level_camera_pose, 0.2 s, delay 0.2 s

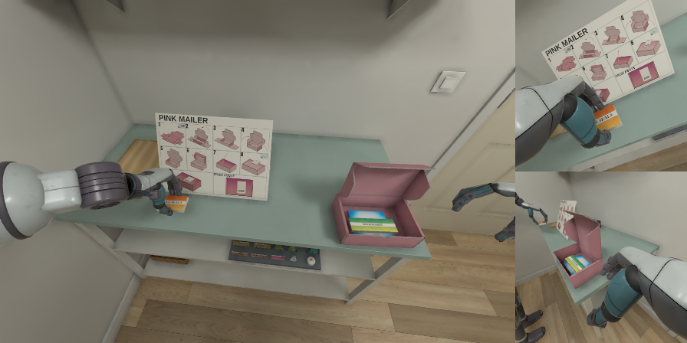R 646 555 326, -48 82 -31, -54 0 84, 91, tips 21 2 154, 30 114 155, 5 114 155. L -267 558 395, 10 99 1, -5 1 -100, 49, tips 21 -23 153, 29 -92 155, 6 -93 154. Base. Head 6 47. Camera 1482, 0 73 68, 100 0 0
R661639332452582469446500584091t500500500i500500500m500500500 L433640349510599501495501400049t500500500i500500500m500500500 B500500500 E500500

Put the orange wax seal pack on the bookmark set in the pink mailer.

R662639332451582469446500584091i500499500 L464640343510599500495501400035t501483497i500513498m500505499
